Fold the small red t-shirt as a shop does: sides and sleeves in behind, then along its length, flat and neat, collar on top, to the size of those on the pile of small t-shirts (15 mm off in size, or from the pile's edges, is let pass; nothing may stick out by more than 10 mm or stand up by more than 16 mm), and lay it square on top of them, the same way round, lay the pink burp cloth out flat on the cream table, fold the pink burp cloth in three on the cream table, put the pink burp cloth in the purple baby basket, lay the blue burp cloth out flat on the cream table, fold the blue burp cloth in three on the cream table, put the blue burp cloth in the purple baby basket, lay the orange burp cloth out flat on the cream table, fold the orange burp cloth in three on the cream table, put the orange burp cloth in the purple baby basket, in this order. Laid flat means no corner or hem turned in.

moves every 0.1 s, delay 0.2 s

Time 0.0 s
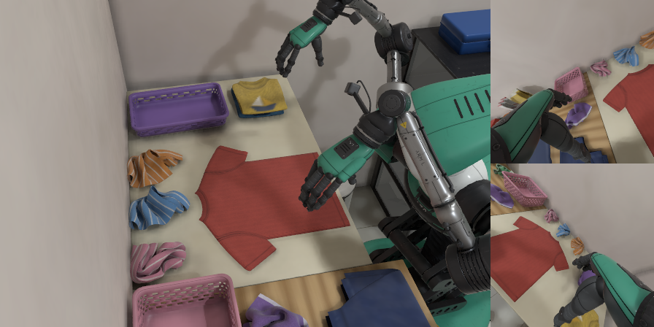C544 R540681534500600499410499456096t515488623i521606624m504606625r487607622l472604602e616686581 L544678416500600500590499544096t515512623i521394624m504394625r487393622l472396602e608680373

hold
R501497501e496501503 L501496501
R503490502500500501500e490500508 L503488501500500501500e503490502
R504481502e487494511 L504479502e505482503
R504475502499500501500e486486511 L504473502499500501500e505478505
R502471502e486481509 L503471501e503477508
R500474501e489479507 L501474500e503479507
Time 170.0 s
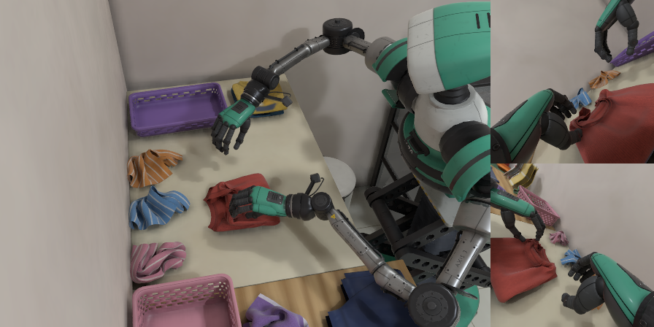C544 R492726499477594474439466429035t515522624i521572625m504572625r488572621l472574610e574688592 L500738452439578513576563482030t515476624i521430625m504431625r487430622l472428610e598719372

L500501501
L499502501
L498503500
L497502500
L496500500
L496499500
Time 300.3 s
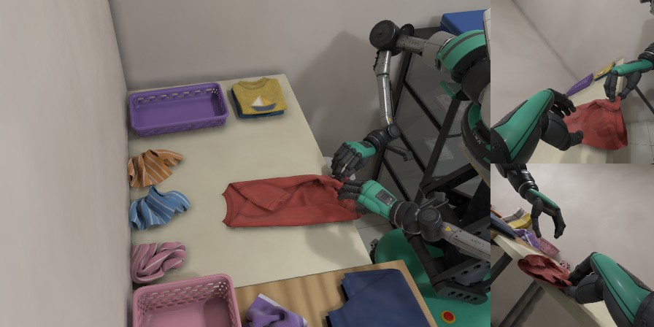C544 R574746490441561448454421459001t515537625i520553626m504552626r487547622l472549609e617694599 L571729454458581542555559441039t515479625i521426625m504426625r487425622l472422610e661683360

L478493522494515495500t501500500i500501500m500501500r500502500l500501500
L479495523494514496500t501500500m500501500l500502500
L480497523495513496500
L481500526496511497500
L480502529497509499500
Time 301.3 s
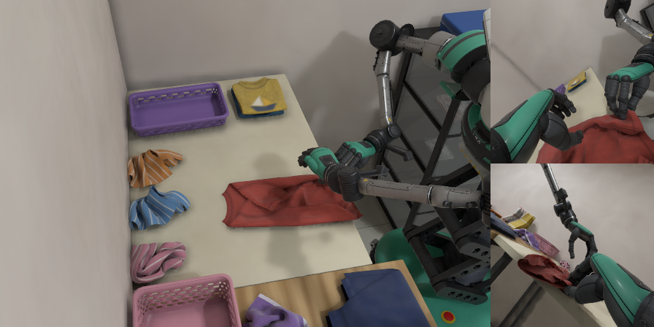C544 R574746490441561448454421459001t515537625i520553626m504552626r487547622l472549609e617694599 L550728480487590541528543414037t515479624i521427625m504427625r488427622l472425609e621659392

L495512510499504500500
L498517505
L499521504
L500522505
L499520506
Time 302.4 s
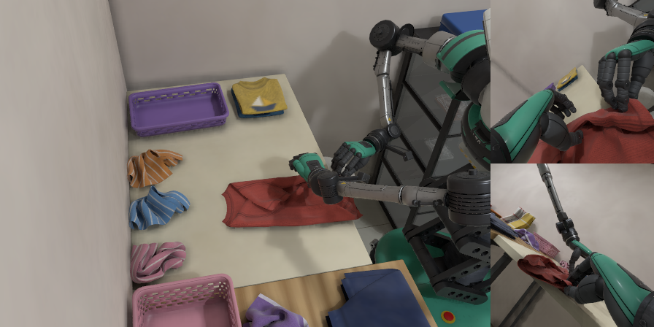C544 R574746490441561448454421459001t515537625i520553626m504552626r487547622l472549609e617694599 L546743489491591540522541411037t515479624i521427625m504427625r488427622l472425609e613670403

L504502502t500499500i500501500m500501500r500501500l500501500
L505502504t500496500i500502500
L503501507t500499500i500501500
L501501509t500499500i500501500r500502500l500502500
L500501508t500493499i500504500m500502500
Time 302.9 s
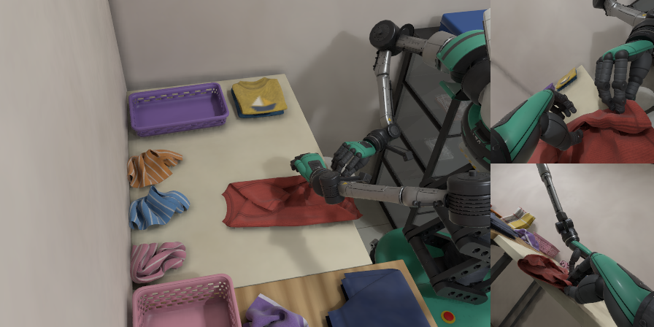C544 R574746490441561448454421459001t515537625i520553626m504552626r487547622l472549609e617694599 L548743490490591540522541411034t516477624i521429625m504428625r488428621l472426609e613670403

Lt499500500i501500500m500499500r500502500l500502500
L500500502t500495499i500503500m500502500r500505500l500505500
Lt500501500r500501500l500502500
Lt500499500i500503500m500505500r500502500l500502500
L500500499t500499500i500501500m500501500r500503500l500503500
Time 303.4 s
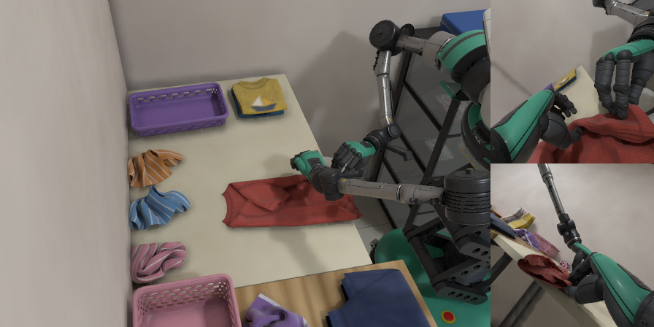C544 R574746490441561448454421459001t515537625i520553626m504552626r487547622l472549609e617694599 L548744493490591540522541411028t515473624i521431625m504429625r488432622l472430609e612671405

Lt500501500i500501500m500501500r500501500l500501500
Lt500499500i500501500r500503500l501503500
L501499498t500494499i500504499m500502499r500503500l501504500
L501499497t500498500i500503500m500504500
L501500496t500498500i500504500m500504500r500503500l500503500
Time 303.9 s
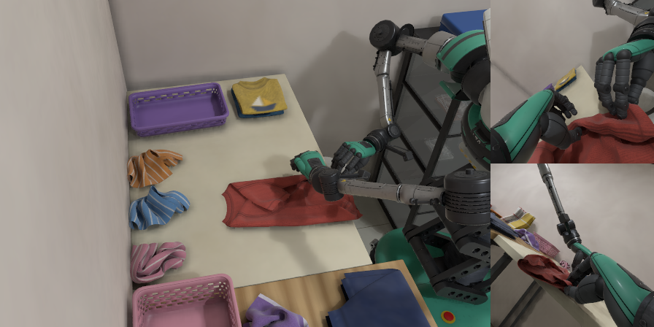C544 R574746490441561448454421459001t515537625i520553626m504552626r487547622l472549609e617694599 L547744492490591540522541411025t515473624i521434625m504432625r488435622l472433609e612671405

L502500496t500499501i500503501m500505501r500504500l500503500
L502500495t500498501i500504500m500504500r500505500l500504500
L501500495t500497501i500505500m500505500r500505500l500505500
L501500496t500496500i500506500m500505500r500505500l500505500
L501501496t499495500i500505500m500505500r500505500l500505500
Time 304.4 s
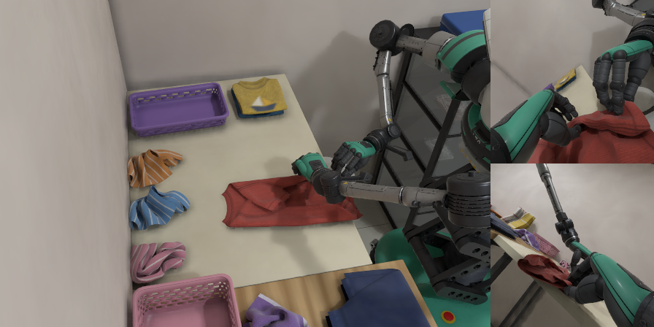C544 R574746490441561448454421459001t515537625i520553626m504552626r487547622l472549609e617694599 L548744490490591540522541411015t515469624i521440625m504438625r488441622l473439609e613671403

Lt499494500i500506500m500505500r500505500l500505500
Lt500495500i500506500m500505500r500505500l500505500
Lt500494500i500506499m500505500r500505500l500505500
Lt500494500i500506499m500505500r500505500l500505500
Lt500492499i500505498m500506499
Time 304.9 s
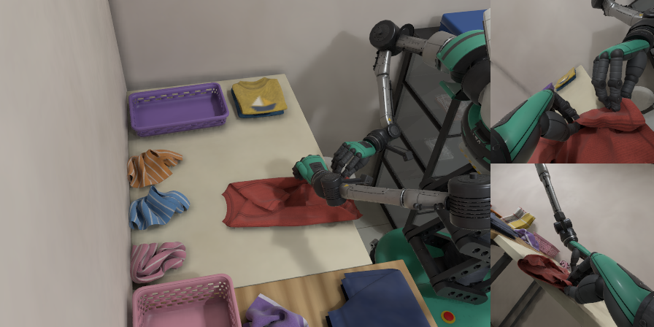C544 R574746490441561448454421459001t515537625i520553626m504552626r487547622l472549609e617694599 L548744489490591540522541411001t515463625i521448626m504446626r487449622l472447609e613671402

Lt501491499m500506499
Lt501492497m500502499
Lt502484495i499508497m500503498
Lt503477492i498511496m501505497
L501499498t503475491i498512495
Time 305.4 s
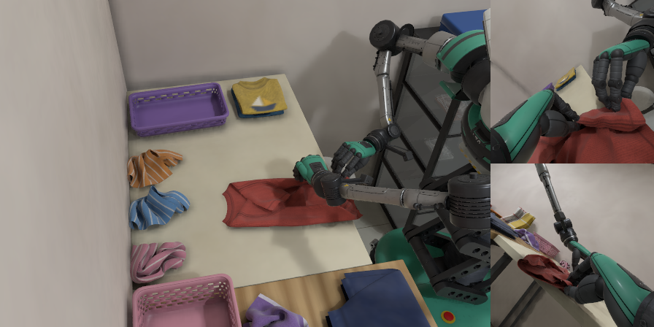C544 R574746490441561448454421459001t515537625i520553626m504552626r487547622l472549609e617694599 L548744489490591540522541411000t514463626i522450625m504451626r488453622l472451609e613671402

L501500496501501501500
L502500494502501501500m500506497
L502500494502501500500
L502500494503501500500i496512495
L502500494503501501500
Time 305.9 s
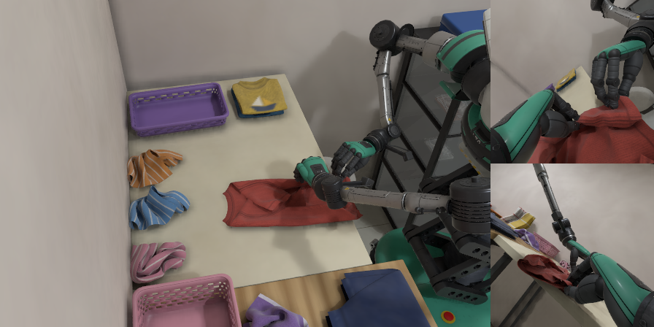C544 R574746490441561448454421459001t515537625i520553626m504552626r487547622l472549609e617694599 L549744487490591541521542412000t514461626i524450626m504450626r488453622l472451609e614672400

L502500493503501501500
L502499493503501500500
L502500493503501500500e503501495
L502500494e502501496
L502500494502501501500e503503495
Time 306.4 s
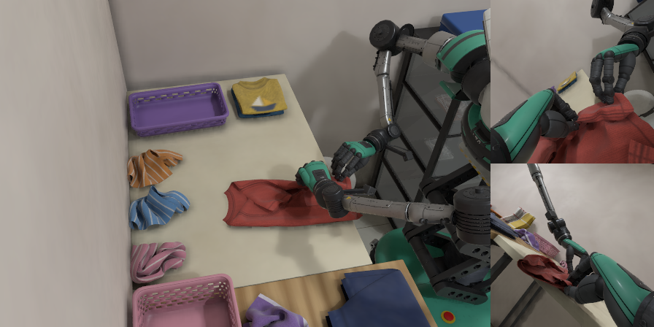C544 R574746490441561448454421459001t515537625i520553626m504552626r487547622l472549609e617694599 L550744484490588546519547414000t513461626i520449626m503451625r488453622l472451609e615674397

L502500495
L501499496501500500500
R500500500
L500500500
hold
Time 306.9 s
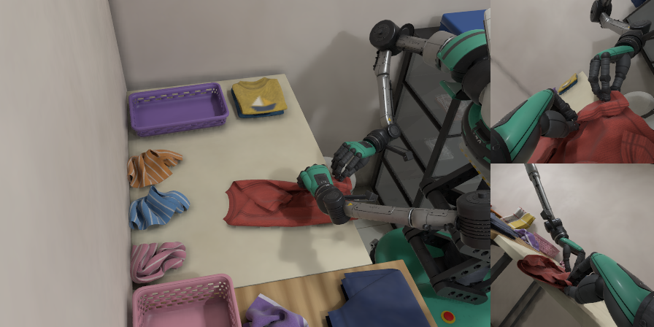C544 R574746490441561448454421459001t515537625i520553626m504552626r487547622l472549609e617693599 L551744481490587549518550415000t513461626i520449626m503451625r488453622l472451609e617675395

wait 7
L500500502
L500500503
L500500504t504483494i500508496m501502498r500497500l500497500
L499498504t503491497i500503498m501500499r500496500l500496500
L499497504t502503499i500492501m500492500r500491500l499491500
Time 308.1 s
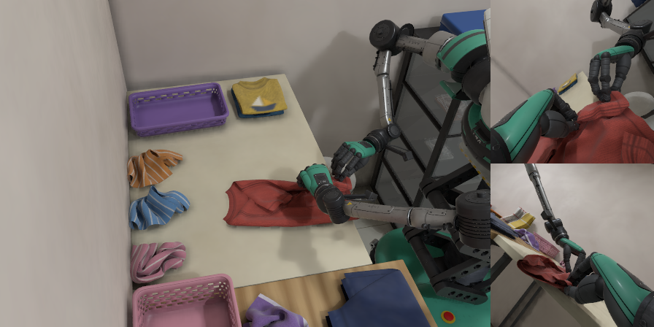C544 R573746490441561448454421459001t515537625i520553626m504552626r487547622l472549609e617693599 L550745482490587549518550415000t513461626i520449626m503451625r488453622l472451609e616675395

L499496504t502500499i500499500m500498500r500496500l500495500
L500497501t502505499i500494499m500492500r500492500l501494500
L501497496t501502500i500499499m500498500r500497500l501497500
L502497492t500507500i500493500m500493500r500492500l500493500
L502496489t500511500i500489500m500490500r500491500l500493500
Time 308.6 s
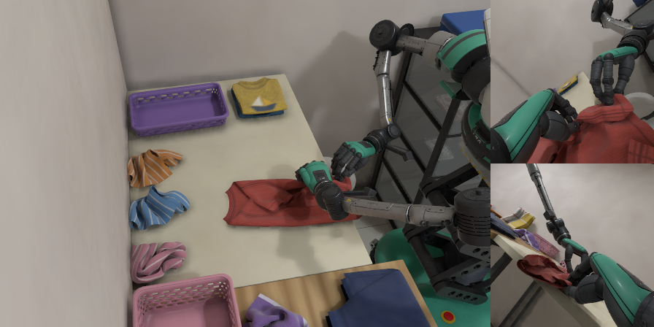C544 R573746490441561448454421459001t515537625i520553626m504552626r487547622l472549609e617693599 L550743484490587549518550415004t515462624i521444625m504443625r488444622l473442609e616675396

L503493488t500512500i500489500m500489500r500491500l499489500
L503489489t500501500i500499500m500499500r500499500l500498500
L502487491499497499500t500502500i500498500m500498500r500497500l500495500
L502485493497494499500t500499500i500501500m500501500r500499500l500499500
L502483492496492499500l500499500
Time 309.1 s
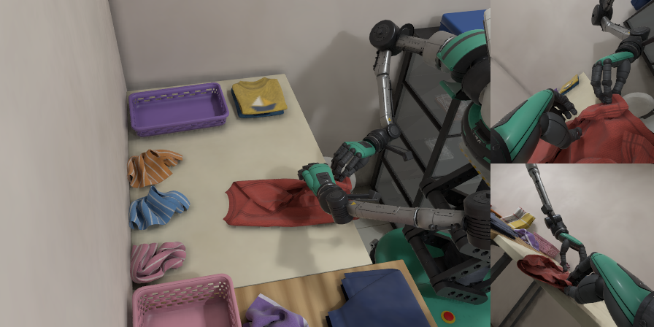C544 R573746490441561448454421459001t515537625i520553626m504552626r487547622l472549609e617693599 L551740478490587548518550415023t515472624i521434625m504434625r487435622l472433609e618672392

L503482492496492499500t500498500i500502500m500502500r500502500l500502500
L503483492496492499500t500495499m500501499
L502485494496493499500t500499500m500501500
L501491496t500497499i500502499m500501500
Lt500493499i500504499m500502500
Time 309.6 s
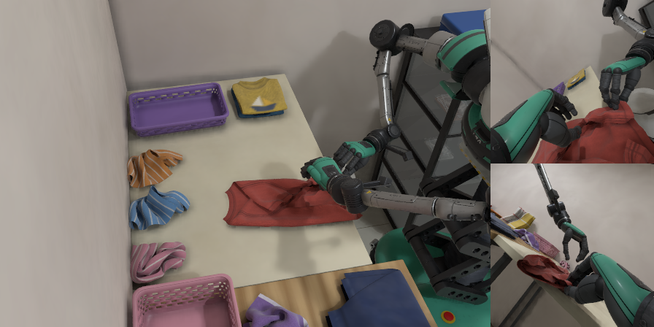C544 R573746490441561448454421459001t515537625i520553626m504552626r487547622l472549609e617693599 L552731474485590541531543416019t515470624i521435625m504435625r487435622l472433609e623662388

L500500500500500500500t500500501i500501500m500499500
Lt500503501i500499501m500500501
hold
hold
L506498492501496501500t500503500i500498500m500498500r500498500l500498500
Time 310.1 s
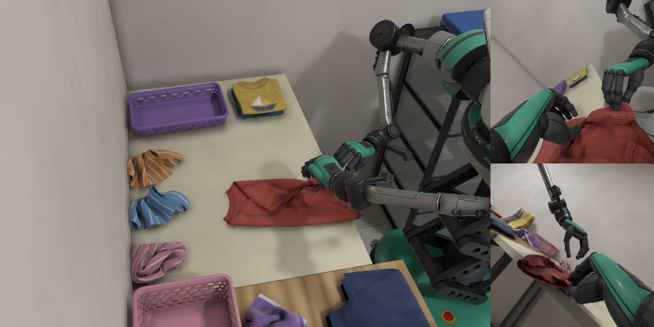C544 R573746490441561448454421459001t515537625i520553626m504552626r487547622l472549609e617693599 L552730473484591539533542416018t515469624i521437625m504435626r487435622l472433609e624659387

L512496484503492502500i500498500
L516494480504490502500t500504500i500496500m500496499r500496500l500497500
L517495481504489502500t500502500i500498500m500499500r500498500l500499500
L517496481503489503500t500504500i500496500m500496500r500496500l500496500
L517498482504488503500t500502500i500498500m500498500r500498500l500498500
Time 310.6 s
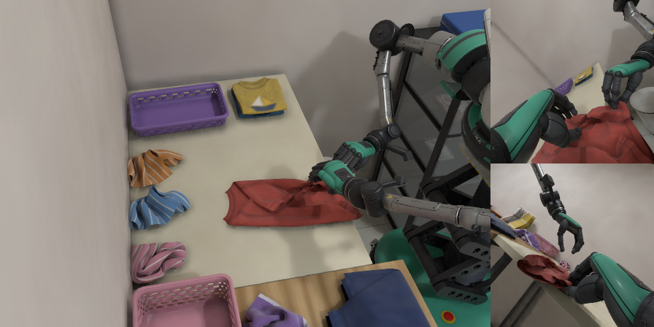C544 R573746489441561448454421459001t515537625i520553626m504552626r487547622l472549609e617693599 L557728467477589541542546422026t515473624i521433626m504433625r487432622l472430609e631660379

L518499482504488503500t500505500i500495500m500495500r500495500l500495500
L519499483505487503500t500502500i500498500m500498500r500499500l500498500
L520499484505486503500t500506500i500494500m500494500r500494500l500494500
L521501485505485503500t500502500i500498500m500499500r500499500l500498500
L522502487505485504500t500507500i500494500m500494500r500494500l500494500
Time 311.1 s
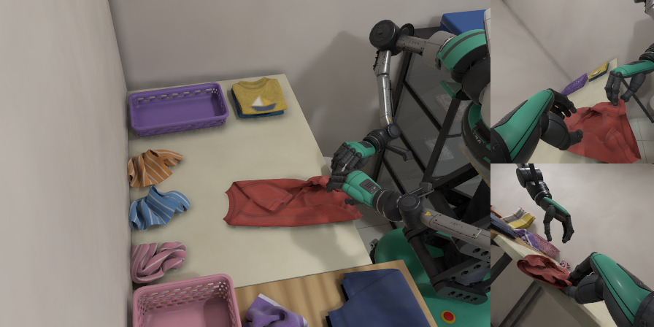C544 R573746490441561448454421459001t515537625i520553626m504552626r487547622l472549609e617693599 L566727457463584540556555437034t515478624i521428626m504428626r487428622l472426609e649671365

L523504487505485505500t500502500i500499500m500499500r500499500l500499500
L522507489505485507500t500507500i500494500m500493500r500493500l501494500
L521511492505485508500t500501500i500499500m500499500r500498500l501499500
L517513498505487508500t500506500i500493500m500494500r500493500l500494500e513515501
L513514504505489509500t500501500i500498500m500499500r500499500l500499500e501517503
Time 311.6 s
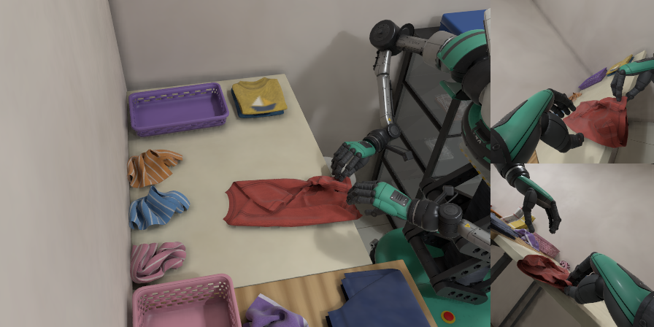C544 R573746490441561448454421459001t515537625i520553626m504552626r487547622l472549609e617693599 L577729450445576534564565459048t515485624i521422626m504421626r487421622l472419610e670689359

L509517509505490511500t500507500i500493500m500493500r500494500l500494500e492524506
L506521513505491511500t500502500i500499500m500498500r500499500l500499500
L504521515505493510500t500507500i500494500m500493500r500494500l501497500
L503522514504494509500t500508500i500493500m500493500r500492500l500494498
L502521513502496506500r500493500l500495499
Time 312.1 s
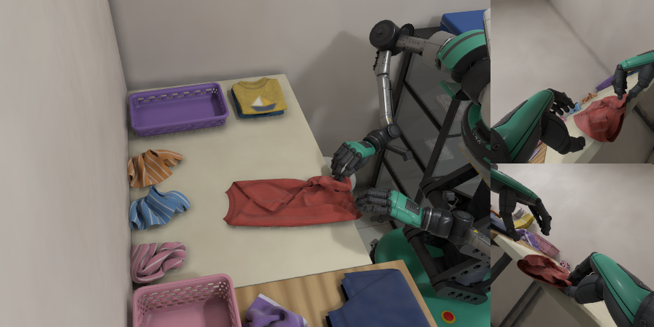C544 R573746490441561448454421459001t515537625i520553626m504552626r487547622l472549609e617694599 L582737453426561527557579478059t515490625i521416626m504416626r487416622l472414610e671700362

L500521512501497504500l500496499
L499520511501498502500
L500519511500498501500
L500512507500499501500
hold
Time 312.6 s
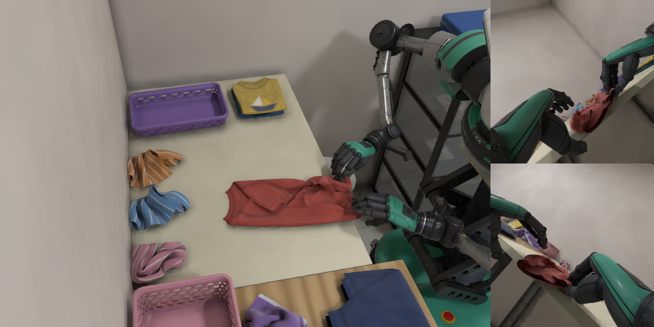C544 R573746490441561448454421459001t515537625i520553626m504552626r487547622l472549609e617694599 L582748459419553524551585485074t514498625i521409626m504409626r487408622l473408608e665714369

hold
hold
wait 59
L495499502t501504500i500496500m500496500r500496500l499495498
L490499503t501503500
L486498504t500508500i500492500m500491500r500492500l500493497
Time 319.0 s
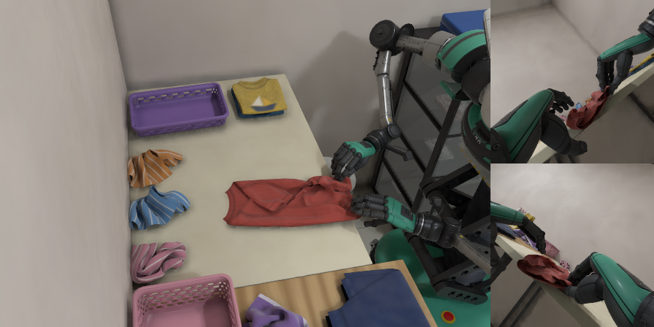C544 R573746490441561448454421459001t515536625i520553626m504552626r487547622l472549609e617694599 L582750461419553524551585485074t514498625i521409626m504409626r487408622l473409608e664717371

L484498505t500507500i500493500r500493500l500493497
L484497505e487501506
L486497504t500497500i499503500m500503500r500503500l500502501
L493494502l500504502
L500492500t500494500i500505500m500506500r500506500l500506503
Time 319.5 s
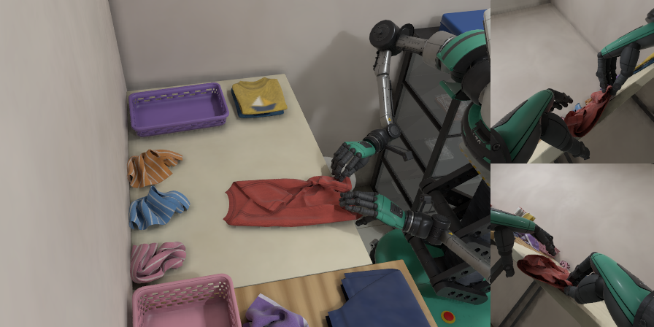C544 R573746490441561448454421459001t515536625i520553626m504552626r487547622l472549609e617693599 L575749463419553524551585485093t515508624i522399626m504400626r487399622l472400605e659718373

L504490498t500491499i500508499m500509499r500509500
L504492498t500490500i500510500m500506500r500506500l500506502
L504492499t500489500i500510500m500509500r500509500l500509502
L503493499t500494500i500505500m500507500
L503493499t500491500i500508500m500511500r500510500l500506500
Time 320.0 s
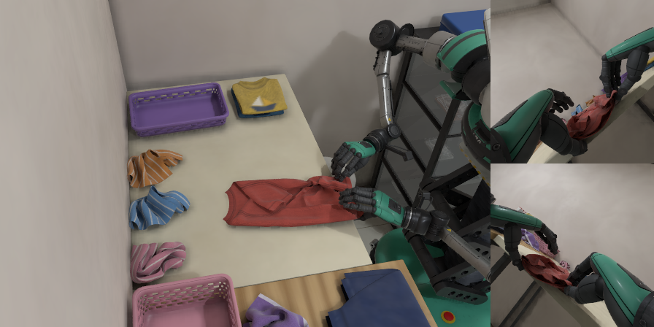C544 R573746490441561448454421459001t515536625i520553626m504552626r487547622l472549609e617693599 L574746463419553524551585485071t515496624i521411626m504410625r487409622l472408608e659717372

L503494499t500499500i500500499m500501500r500506500
L503497500t500493500i500504500m500501500r500506500l500504500
L503500500t500498500i500503500m500504500l500503500
L503502500t500493500i500510500m500511500r500505500l500505500
L502503500t500489500i500512500m500512500r500508500l500507500
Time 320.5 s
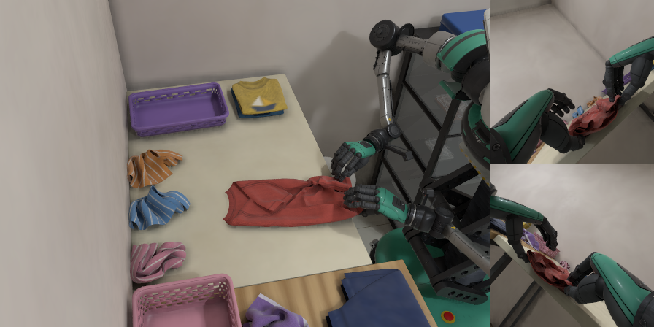C544 R573746490441561448454421459001t515536625i520553626m504552626r487547622l472549609e617693599 L576743462419553524551585485055t515487625i521418625m504418625r487420622l472418609e660716371

L502504500t500489500i500511500m500511500r500508500l500511500
L502503500t500489500i500505500m500506500r500507500l500506500
L502503499t500496500i500506500m500506500r500506500l500505500
L502503499t500496500i500506500m500506500r500506500l500505500
L502503499t500496500m500506500r500506500l500505500
